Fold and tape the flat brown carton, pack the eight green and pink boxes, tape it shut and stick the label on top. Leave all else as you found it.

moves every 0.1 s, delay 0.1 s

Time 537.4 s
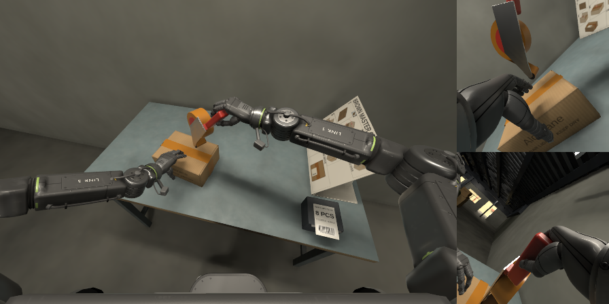C550 R494582353430563533442422525015t518523604i517552605m504548605r492536547l482535543e601570293 L453639348518591539463542417081t513510603i517411604m503410606r489410602l477412585e387566274 E500550

hold
Rt505537482m494481490
R501497499t508537482m496480489r500500499
Rt512538482i492485492
hold
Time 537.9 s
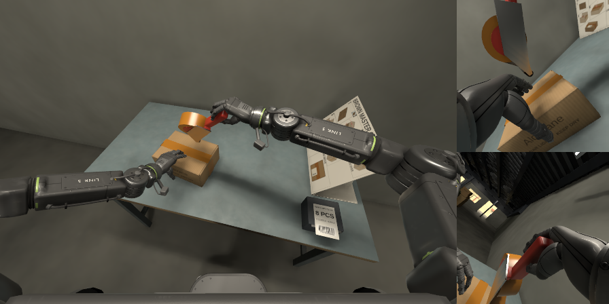C550 R494582353430563533442422525013t505523603i525546604m510552606r492536547l482535543e601570294 L453639348518591539463542417081t513510603i517411604m503410606r489410602l477412585e387566274 E500550

Rt513538482
Rt513538481i500484493m497481489
R501499498 L501500498
R501505498 L502507498
R502512498501500502500 L503515498
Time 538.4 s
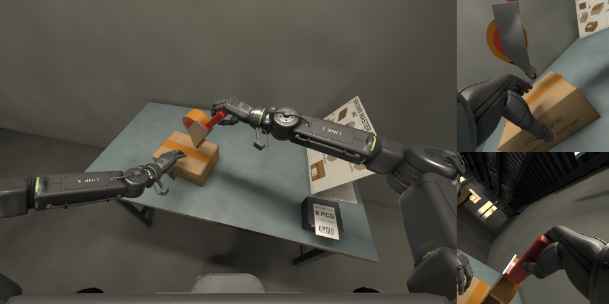C550 R494582353430563533442422525016t513521604i515550605m506550605r492536547l482535543e601570294 L453639348517591539463542417081t513510603i517411604m503410606r489410602l477412585e387566274 E500550

R502518497501500503500t502540480m499485491 L503522498
R502519497501499503500 L503525497e509515506
R502519498501499503500t498540479i502482492m500487492 L502523497
R502517498 L501519498
R502512498499500498500t495539480i504481491 L501516498
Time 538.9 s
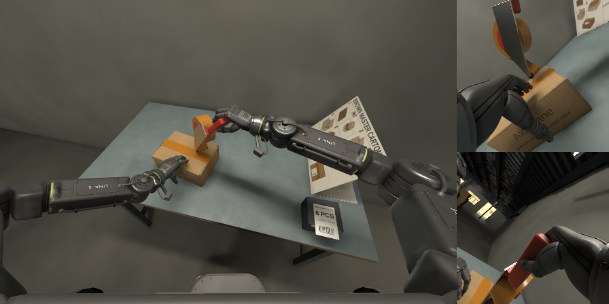C550 R494589353428561533444421525014t519522604i513551605m503546603r492536547l482535543e600579291 L454648347518591538463542417081t513510603i517411604m503410606r489410602l477412585e390572276 E500550

R502507499496500492500t493539480m499489494 L500514498
R503502501492500487500 L501509498
R504502503489500483500 L500506499
R505501507487500482500t504537481i498482492m496481490 Lm501504501
R505500510487500481500 Li501503501m501505501
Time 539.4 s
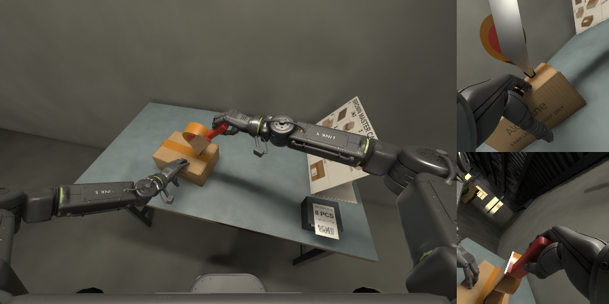C550 R495594353436572526434431530015t507523604i520550604m508552606r492536547l482535543e600567296 L454653348518590540463544418081t513510603i517409603m503407604r489410602l477412585e391576276 E500550

R504498511487499481500t515535483i496488494m495479488 Lm500506501
R504497510488499483500t520535483i494493497m494478488
R508498506490500487500t523535483i495493496m494478487 Li500504501m500507502
R514499500493500491500t524535482i496490495m495476486
R521501494497500496500t524536482m496477487 Lm500508502
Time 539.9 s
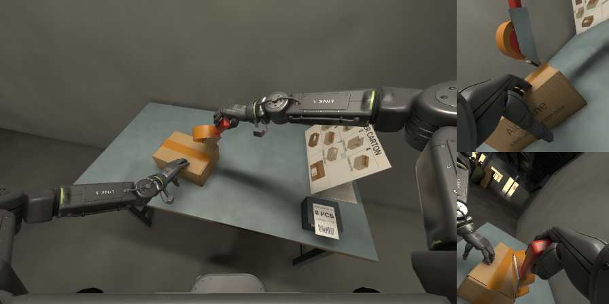C550 R498594357456589511419456540011t498526602i520545603m508553605r492536547l482535543e591540303 L454653348518590540463544418081t513510603i518409603m504407604r490410602l477412585e392576276 E500550

R526502489499500499500t524537480 Li500505502
R526502488500501501500 Lm500509503
R523502489501501502500t520539479i498485493m498479489 Li500506502
R515499492503500504500t503539479i498480491m499486492 Li500507502m500509503
R509500494504500507500t493538480i500479490m500493496 Li500507502m500509502
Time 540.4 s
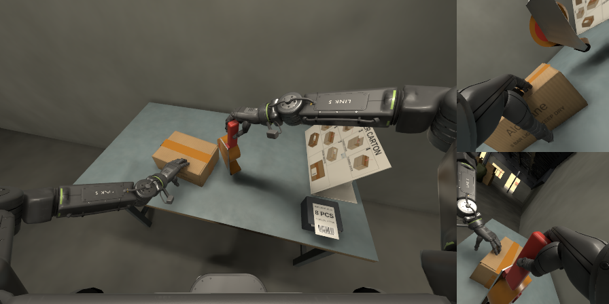C550 R507596353458590509419459541011t527523604i517552605m505543602r492536547l482535543e598539298 L454652348518590541463544418081t513510603i518410604m503408605r489410602l477412585e391576276 E500550

R506502495506500512500t488537482m500497499 Li500508502m500510502
R506503496508501517500 Li500508502
R508504495510501519500t487537481m499494497 Li500509502
R509504493511501520500 Li500510503m500510502
R509505491512502520500t486537481 Li500511503
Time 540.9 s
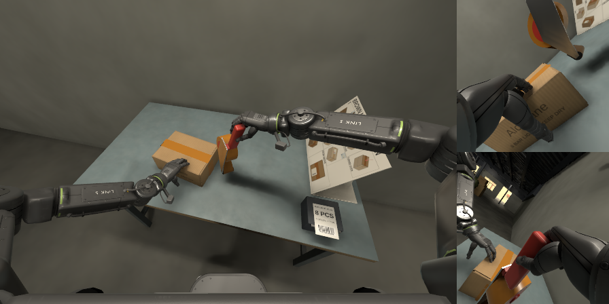C550 R510597351443580517428441537011t528524603i517551605m505543602r492536547l482535543e607557291 L454652348518589541463545418081t513510603i518412604m503409605r489410602l477412585e391576276 E500550

R509505490513502519500
R509505489512502516500t485538480m499494496 Li500512503
R510504489510502513500
R513502487509502510500t486538480 Li500512502m501510501
R515502485508501508500t489538480m500490495
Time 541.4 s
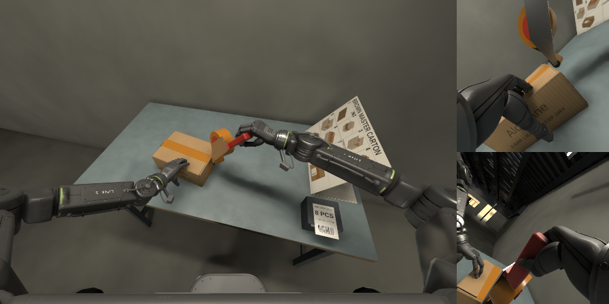C550 R513599347426560530446420527014t521523604i517552605m504546603r492536547l482535543e610584277 L454652348518589541464545418081t513510603i518413605m503410605r489410602l477412585e391576276 E500550

R517503484507501507500t492538480i499480491m501487493 Li500511502
R517505485506500506500t498537481m501482490
R517509487505500506500t505537483i497486494m498479489
R516513490504500505500t512536483i494494497
R512516493503500505500t515537483i495493497m498479488 Lm501509502
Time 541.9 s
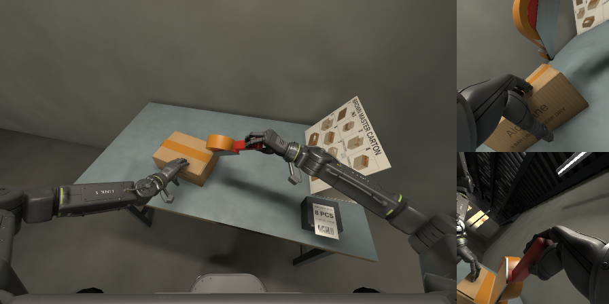C550 R521601341421550536454413520012t499524602i523545603m506552606r492536547l482535543e613592266 L454652348518589541464545418081t513510603i518413605m503410605r489410602l477412585e391576276 E500550

R507517496503500505500t516537482i496490495
R502512498502500504500
R500506499t516538482i497488494 L500506497497501501500
R499501500501500502500
Rt516538482i498486494
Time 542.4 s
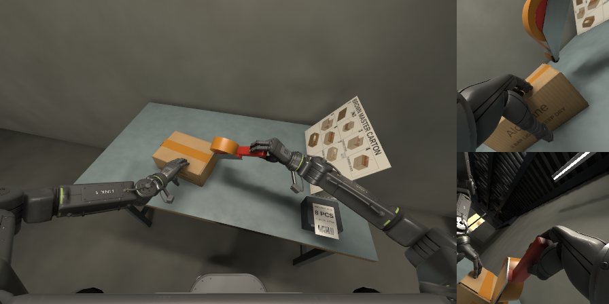C550 R524607340419545537459411518015t503523603i519548604m506552606r492536547l482535543e611597262 L454652348518589541464545418081t513510603i518413605m503410605r489410602l477412585e391576276 E500550

R500499499501500502500
Rt515539481i498485493
hold
hold
Rt503540480i497482492m499485491
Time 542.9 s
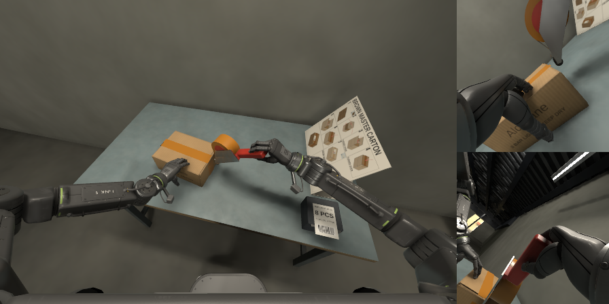C550 R524607340418544537460410518016t515521605i520551605m505549605r492536547l482535543e611597261 L454652348518590541463545418081t513510603i518413605m503410605r489410602l477412585e391576276 E500550

Rt499540480i497481491m499488493
Rt497540480m500491494
hold
Rt495540480
hold
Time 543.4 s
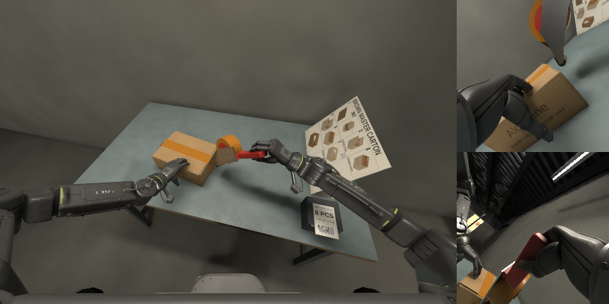C550 R524607340418544537460410518015t520521604i518551605m503545603r492536547l482535543e611597261 L454652348518590541463545418081t513510603i518413605m503410605r489410602l477412585e391576276 E500550

hold
hold
Rt496540480
Lm502509501
hold
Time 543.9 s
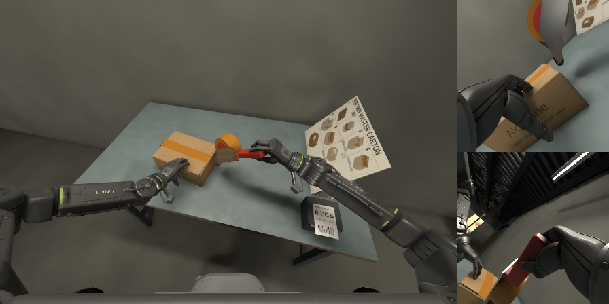C550 R524607340418544537460410518016t516521604i518552605m503547604r492536547l482535543e611597261 L454652348518590541463545418081t513510603i517413605m503410605r489410602l477412585e391576276 E500550

Rm501486492
hold
Rm503483491
hold
hold
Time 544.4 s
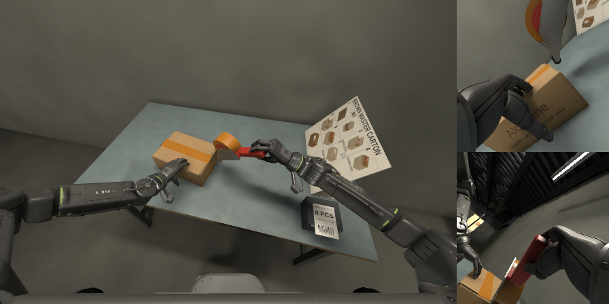C550 R524607340418544537460410518016t509522604i518551605m499550605r492536547l482535543e611597261 L454652348518590541463545418081t513510603i518413605m503410605r489410602l477412585e391576276 E500550

hold
hold
hold
hold
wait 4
Rt506539481m504483491 Lm502509502
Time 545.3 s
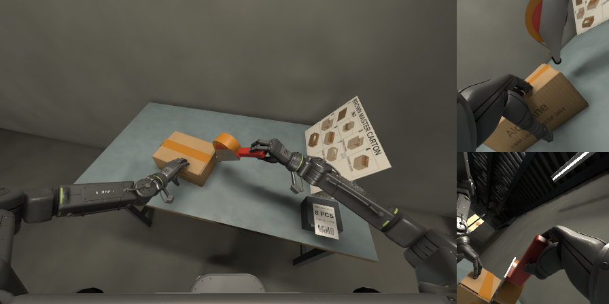C550 R524607340418544537460410518016t509522604i518551605m500550605r492536547l482535543e611597261 L454652348518590541463544418081t513510603i518413605m503410605r489410602l477412585e391576276 E500550

hold
hold
hold
R500498500t510539481i498485493
hold
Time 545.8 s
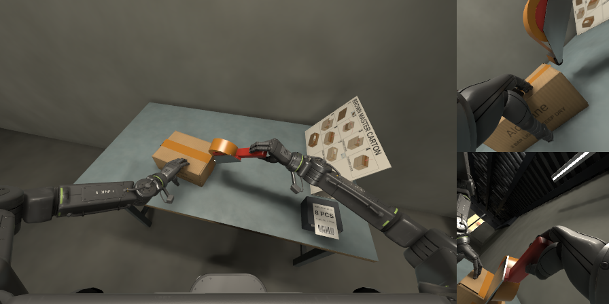C550 R524607340418544537459410518015t505522604i519548604m509551606r492536547l482535543e611597261 L454652348518590541463545418081t513510603i518413605m503410605r489410602l477412585e391576276 E500550

Rt512539481
hold
Rt512539480m495481489
R500499499501500502500
hold
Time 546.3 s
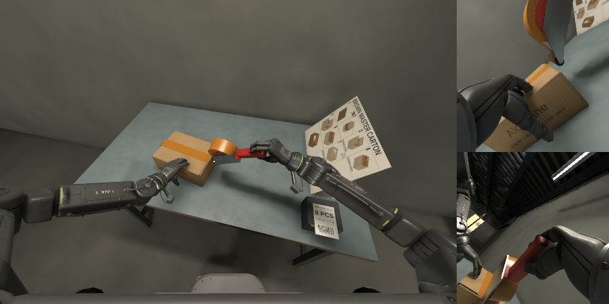C550 R524607340418544537459410518016t508522604i520549604m506551606r492536547l482535543e611597261 L454652348518590541463545418081t513510603i518413605m503410605r489410602l477412585e391576276 E500550

Rt511540479m499482489
Rt509540479i497483492m500484490
hold
hold
Rt502540480m495485492
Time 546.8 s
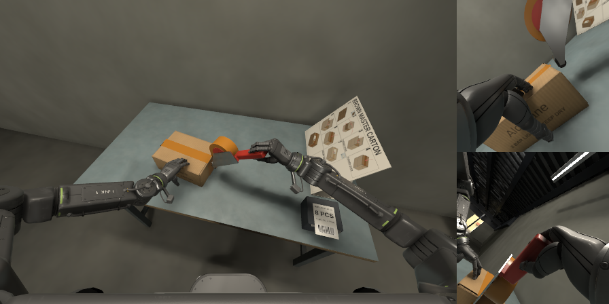C550 R524607340418544537460410518016t517521605i522550605m509549605r492536547l482535543e611597261 L454652348518590541463545418081t513510603i518413605m503410605r489410602l477412585e391576276 E500550

hold
hold
hold
hold
hold
Lm501510501
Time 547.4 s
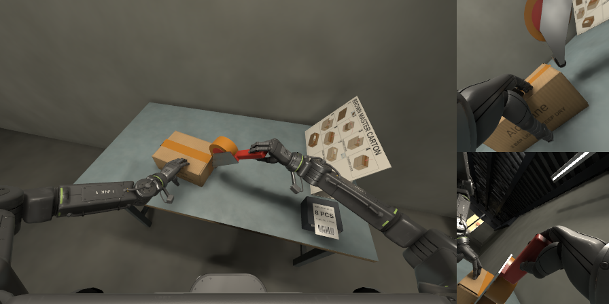C550 R524607340418544537460410518016t516521605i523550605m509549605r492536547l482535543e611597261 L454652348518590541463545418081t513510603i518413605m503410605r489410602l477412585e391576276 E500550

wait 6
Lm502509502
hold
Li501511503
hold
hold
hold
hold
Li500511502
hold
hold
Lm501510501
hold
Li499511502
Rt502541479i494484493m496484491 L500506497
hold
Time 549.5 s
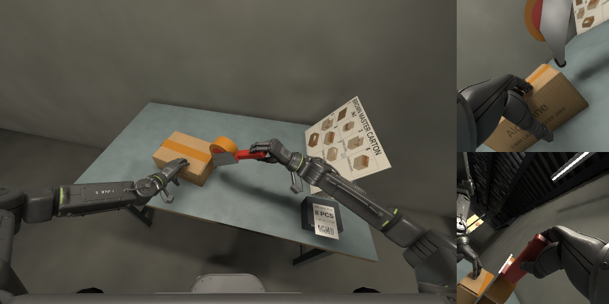C550 R524607340418544537460410518016t516521605i523550605m509549605r492536547l482535543e611597261 L454652348518590541463545418081t513510603i518413605m503410605r489410602l477412585e391576276 E500550

Rm498485491
Rt502540479i500481492m503490495
Rt498540479i501480491m502493496
hold
Rt497540479i495483492m500489494 Lm501509502
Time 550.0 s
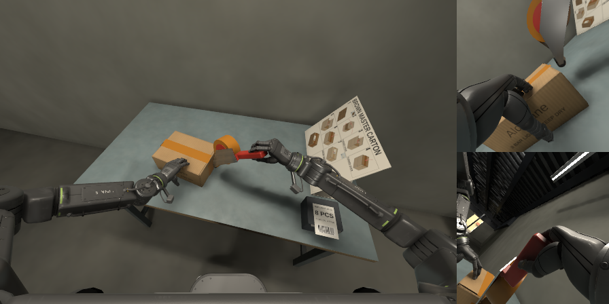C550 R524607340418544537460410518016t519521605i522551605m504547605r492536547l482535543e611597261 L454652348518590541463545418081t513510603i517414605m503411605r489410602l477412585e391576276 E500550

hold
hold
Ri499481492m502487493 Li500511503
hold
Rt500539479i501480491
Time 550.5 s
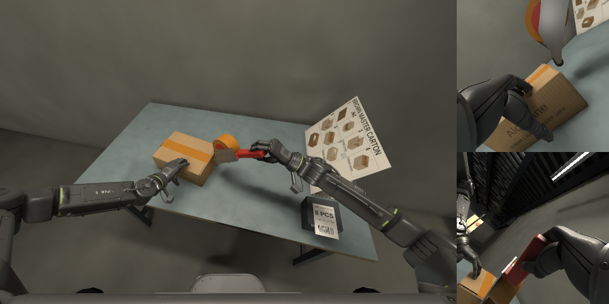C550 R524607340418544537460410518016t515522604i516552605m503548605r492536547l482535543e611597261 L454652348518590541463545418081t513510603i517413605m503410605r489410602l477412585e391576276 E500550

hold
Rt498540479 Li501511502
Ri499482492 Lm502509501
hold
Rt506539480i499484493m499482490
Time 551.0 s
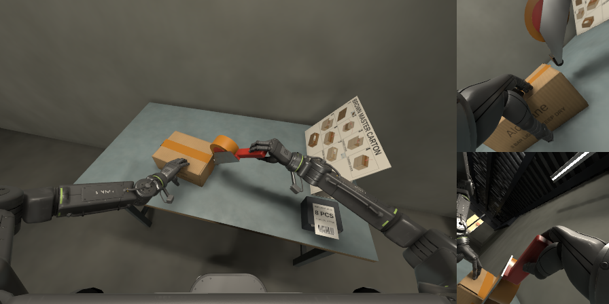C550 R524607340418544537460410518016t509522604i518550604m505551606r492536547l482535543e611597261 L454652348518590541463545418081t513510603i518413605m503410605r489410602l477412585e391576276 E500550

hold
hold
Rt510539481i496487495
hold
Rt512540480i496487494 Li499511503
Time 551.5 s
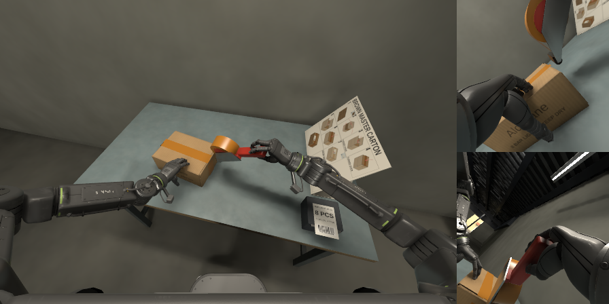C550 R524607340418544537460410518016t505522603i521549604m501551606r492536547l482535543e611597261 L454652348518590541463545418081t513510603i518413605m504410605r489410602l477412585e391576276 E500550

Ri498484493
hold
Rm503485492 Lm501509502
Li500511502
hold
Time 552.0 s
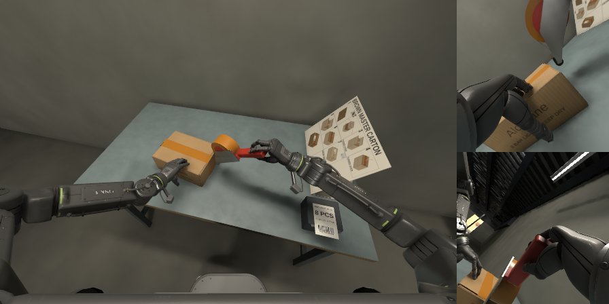C550 R524607340418544537460410518016t511521604i521550605m501549605r492536547l482535543e611597261 L454652348518590541463544418081t513510603i517413605m504410605r489410602l477412585e391576276 E500550

Li500510502
hold
Li500511502
hold
hold
Ri495483492m504485491
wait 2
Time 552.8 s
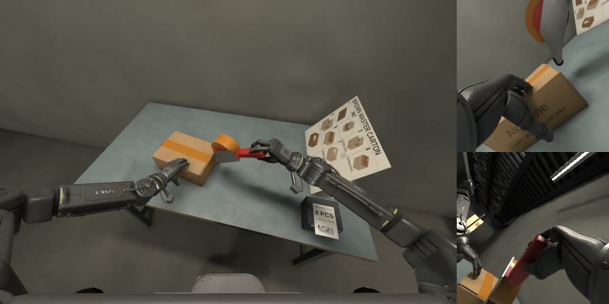C550 R524607340418544537460410518016t511521604i520550605m501549605r492536547l482535543e611597261 L454652348518590541463545418081t513510603i517414605m504410605r489410602l477412585e391576276 E500550

Lm500509501
Rm502487493
hold
hold
Rt499541479i501481492
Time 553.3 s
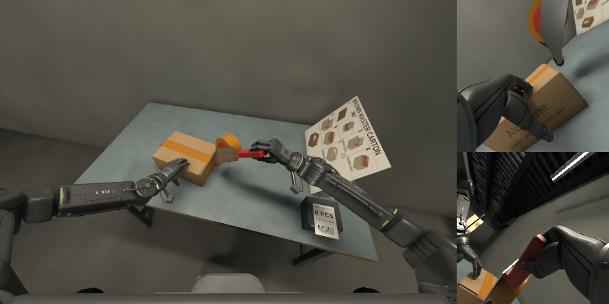C550 R524607340418544537460410518015t516521604i515552605m501546604r492536547l482535543e610597261 L454652348518590541463545418081t513510603i517414605m503411605r489410602l477412585e391576276 E500550

Rm504490495
hold
Rt496540479i504480491m502491495 Lm501509502
Rm500491495 Li501511503
hold
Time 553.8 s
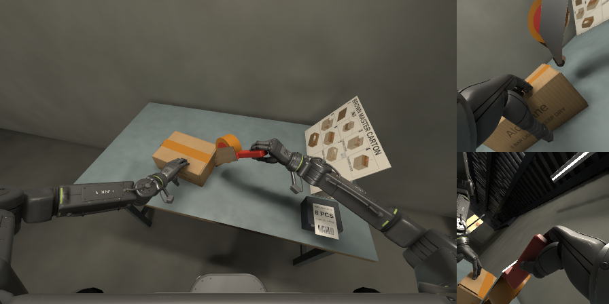C550 R524607340418544537460410518015t517521604i513551604m504547604r492536547l482535543e610597261 L454652348518590541463545418081t513510603i517414605m503411605r489410602l477412585e391576276 E500550

Rt496540479m501490495
hold
Rt496540479
hold
Rt502540480i503482492m500486492
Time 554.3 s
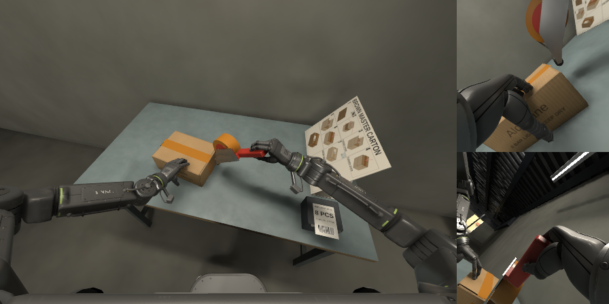C550 R524607340418544537460410518016t509521604i514551604m505550606r492536547l482535543e611597261 L454652348518590541463545418081t513510603i518413605m504410605r489410602l477412585e391576276 E500550

Li500511502
Rt509539481i500486494m498484491
Rt511540480i495493497
hold
Rt513540480i496491496m495483490 Lm500508501
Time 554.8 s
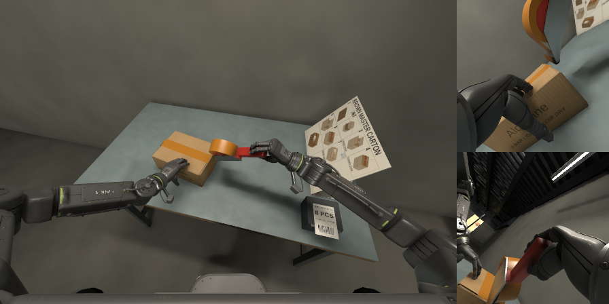C550 R524607340418544537460410518014t502522603i521546603m509551606r492536547l482535543e611597261 L454652348518590541463545418081t513510603i518413605m504410605r489410602l477412585e391576276 E500550

Rt514539480i497489495
hold
Rt514540480i498488495m495482490
hold
Rt514540479i498487494
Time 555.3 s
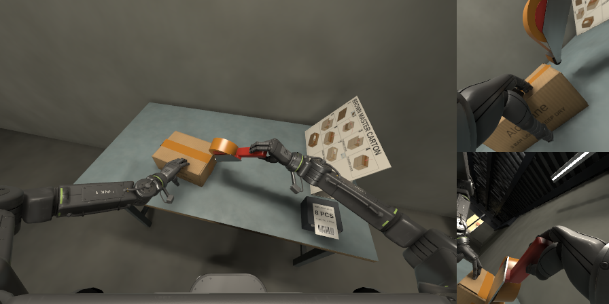C550 R524607340418544537460410518015t505522603i519548604m508551606r492536547l482535543e611597261 L454652348518590541463545418081t513510603i517413605m503410605r489410602l477412585e391576276 E500550

hold
Rt511541479i497485493m500484491
hold
Ri497483493m502487493 Lm501508502
Rt503541479i497482492m504490495
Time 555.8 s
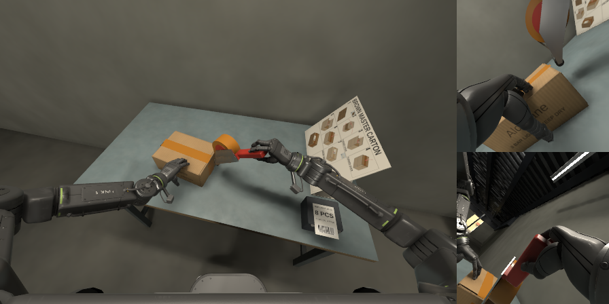C550 R524607340418544537460410518016t516521604i520551605m500547604r492536547l482535543e611597261 L454652348518590541463545418081t513510603i517413605m503410605r489410602l477412585e391576276 E500550

hold
hold
Rt499541478
hold
Rt496541479i500481492
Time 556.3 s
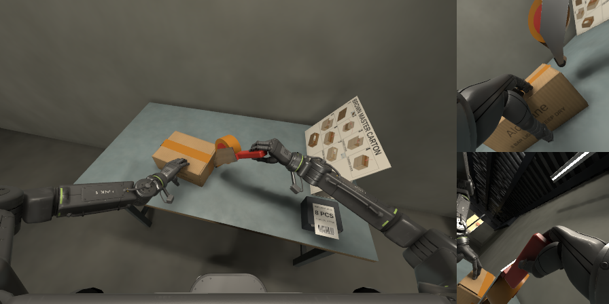C550 R524607340418544537460410518015t520521604i517551605m505546604r492536547l482535543e611597261 L454652348518590541463545418081t513510603i518413605m503410605r489410602l477412585e391576276 E500550

hold
hold
Rt496540479i497482492
Ri496483493m499487493
Rm499484491
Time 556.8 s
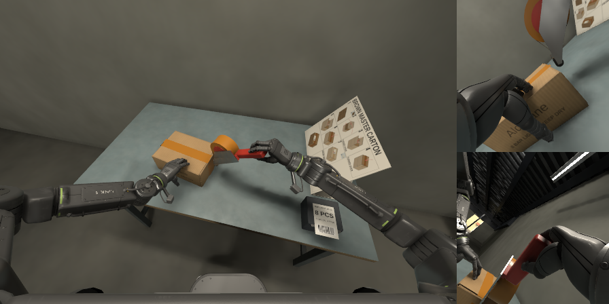C550 R524607340418544537460410518016t512522604i521551605m505550606r492536547l482535543e611597261 L454652348518590541463545418081t513510603i518413605m503410605r489410602l477412585e391576276 E500550

hold
Rt510539480m501482490
Lm500508501
hold
hold
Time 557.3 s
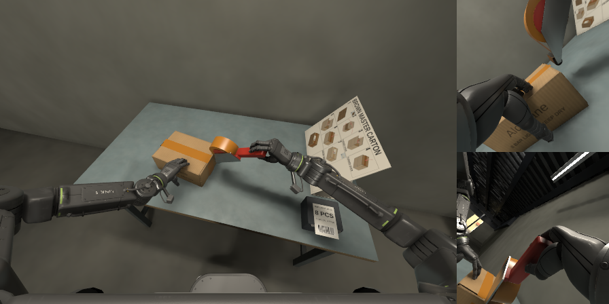C550 R524607340418544537460410518016t507522604i519549604m506552606r492536547l482535543e611597261 L454652348518590541463545418081t513510603i518413605m503410605r489410602l477412585e391576276 E500550

Rt511540480m497482490
hold
hold
hold
Ri499483492m503486493
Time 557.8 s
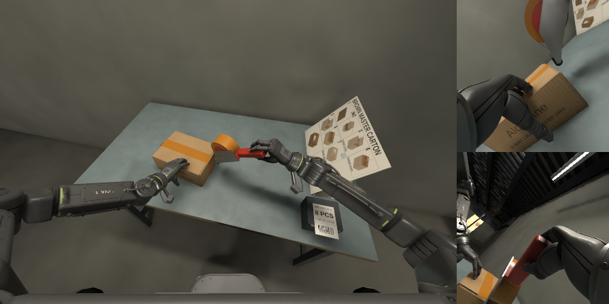C550 R524607340418544537460410518016t512521604i518551605m501549605r492536547l482535543e611597261 L454652348518590541463545418081t513510603i517413605m503410605r489410602l477412585e391576276 E500550

hold
hold
R497502494 Lm501508502
R494505490502499502500i495485493m497485491
R494506490502499505500 Li501511503
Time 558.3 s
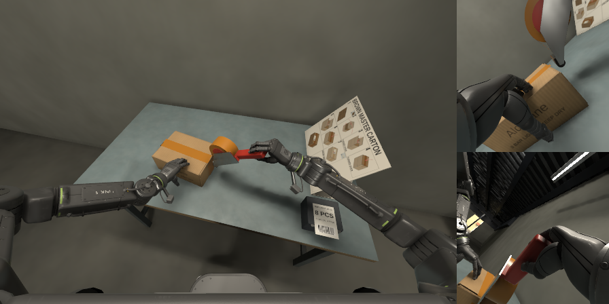C550 R524607339418544537460410518016t514521604i522550605m507550606r492536547l482535543e611598261 L454652348518590541463544418081t513510603i517413605m503410605r489410602l477412585e391576276 E500550

R497505495502498507500
R501503503502496512500t503540479i499482492m504488494
R505501510503494516500t500540479i500481492m504491495
R507499516503494518500
R507499518503494518500
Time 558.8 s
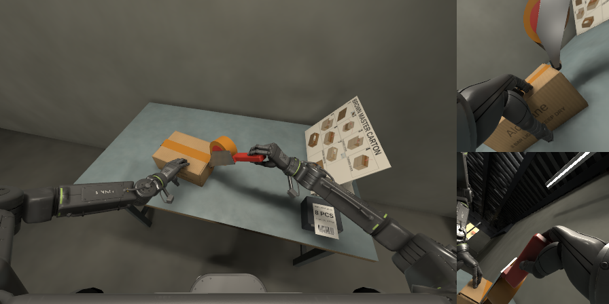C550 R523609339412533534470406515016t517521604i519551605m505548605r492536547l482535543e606603261 L454652348518590541463544418081t513510603i518413605m504410605r489410602l477412585e391576276 E500550

R504499515503495517500t498542479i498484493 Li500511502
R501499511503496514500i498485494m500493496
R498498507503497511500 Li501510502m501508501
R496498503t497545479m500496498
R495503501 Li501510502
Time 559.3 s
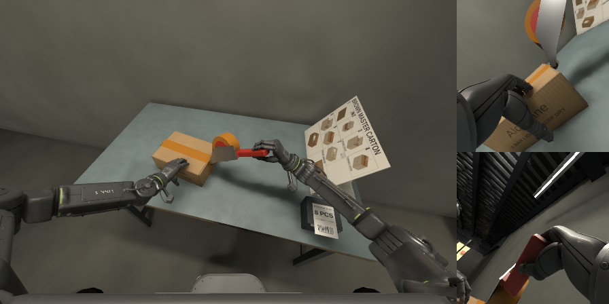C550 R526609344406518528485402513018t518516604i519549604m505544603r492536547l482535543e599606266 L454652348518590541463545418081t513510603i517414605m503411605r489410602l477412585e391576276 E500550

R495508501 Li501511502
R495512501
R494514500503500506500t495545478
R494515500 Lm502506501
R494515500
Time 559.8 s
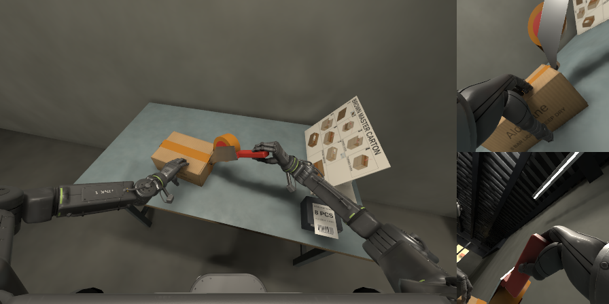C550 R526613345405516527487402512018t517517604i519550604m505544603r492536547l482535543e596607268 L453652348518590541464545418081t513510603i517414605m502411605r489410602l477412585e391576276 E500550

R493513501
R490509502502500503500t496545479m500497499
R483499506500500499500
R476489509498500494500 Lm503505502
R470480512496500490500
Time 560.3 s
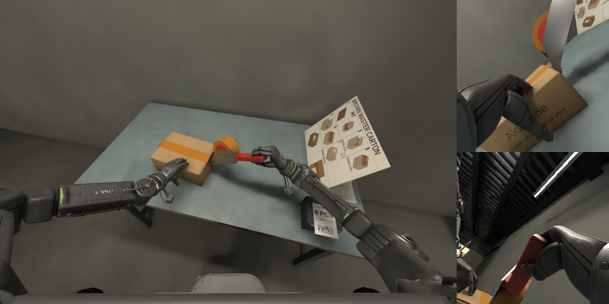C550 R525618345406519527485402514018t514517604i519550604m505546604r492536547l482535543e594608269 L453652349518590541464545418081t513510603i517415605m502412605r489410602l477412585e391576276 E500550

R467475513495500487500t499545479i499486495m500494497
R465473514494499485500
R466473513494499484500 Li502510502
R473475509496500483500t507544480i497489496m499491495 Lm502505501
R482478504497501483500t513543481i497493498m499489494 Li503510502
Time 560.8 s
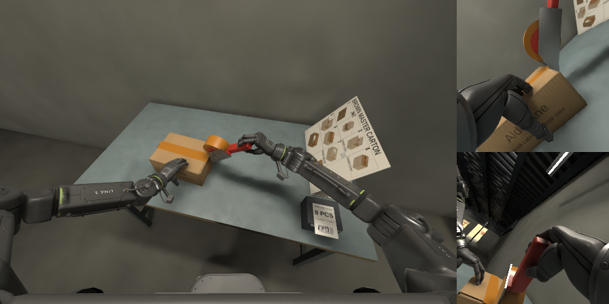C550 R513610351414546523460412525016t501518603i521546603m506548605r492536547l482535543e599598277 L453652349518589541464545418081t513510603i516415605m503411606r489410602l477412585e391576276 E500550

R489479500498501483500
R493479497498501482500t515543479i498491496m499487493 L501505498m502504501
R496480497497501481500t515542479i498489495m498485492 L499498497
R496480498496502481500 L495489496
R494477504496502480500t516541478 L488476497m500504501
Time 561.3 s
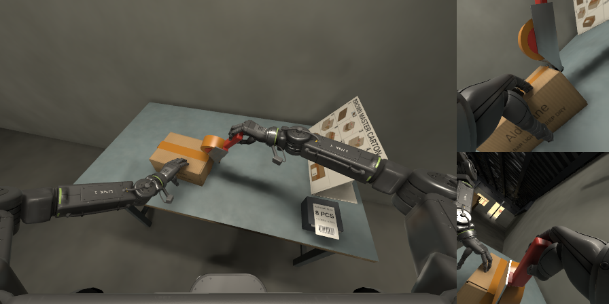C550 R507602351432571520436430531015t503521603i520548604m505551606r492536547l482535543e606576287 L453652348518590540464544418081t513510603i518415605m505411606r489410602l477412585e391576275 E500550

R491473509497501480500 L480465500i501508502m499500500
R490470513497501479500t515542478i498486495 L472462511497500502500i499495500m498497499e487465495
R491471515497502480500 L467467523494500503500i498488498m498496499
R494476514498502484500i497484493m502486493 L464473533492500504500i498489497
R496482511499501488500 L464477538492500504500i499493498
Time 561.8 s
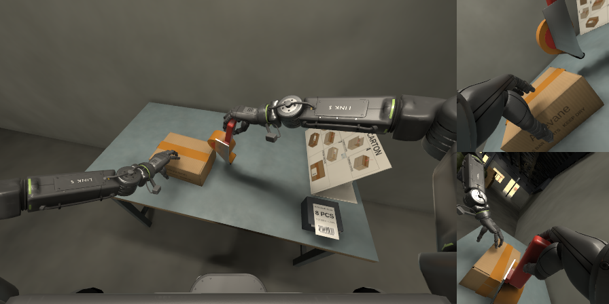C550 R504593354458589515418455536017t510521604i521551605m502550605r492536547l482535543e598540298 L444640351516592536462539416081t513510603i519418606m504412606r489410602l477412585e386564273 E500550

R498488506 L464477539492500504500
L464477539493500504500
L464478537493500503500
R502498498501500500500 L467479534494500503500
L474483527495499503500
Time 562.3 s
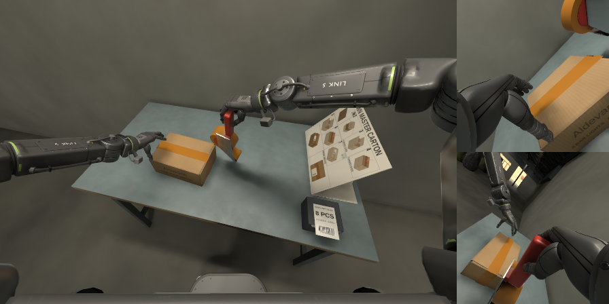C550 R503589357468594514414465538017t511521604i520551605m504550606r492536547l482535543e591529299 L428631367512596524460527412081t513510603i518411604m503411605r489410602l477412585e390550281 E500550

R501498498501500499500 L481487520496499503500
L490492510
L496496504
hold
hold
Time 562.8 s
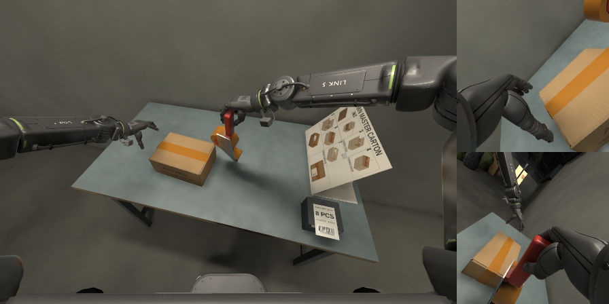C550 R503589357469594514414466538017t511521604i520551605m504550606r492536547l482535543e590528299 L420626375509598519460521411081t513510603i518411604m503411605r489410602l477412585e395545287 E500550

Rt509542477i497482492 L501499498
hold
hold
R501498499
R502498499
